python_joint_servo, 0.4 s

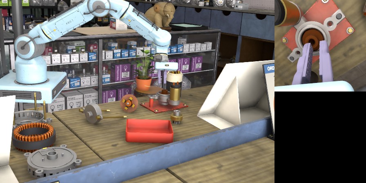R joints 11 54 19 75 -67 73 -88, 689 -88 121, 2 -42 -91, -100 -7 1, 13. Torso joints 582. Base. Camera 615 -1601 527, -2 96 -29, 100 3 3
arm.servo_j([0.193, 0.937, 0.336, 1.311, -1.170, 1.266, -1.527])
arm.gripper.move(0.013)
torso.move(0.582)
base.move(0.000, 0.000, 0.000)

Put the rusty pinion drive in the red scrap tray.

arm.servo_j([0.191, 0.948, 0.328, 1.323, -1.178, 1.237, -1.496])
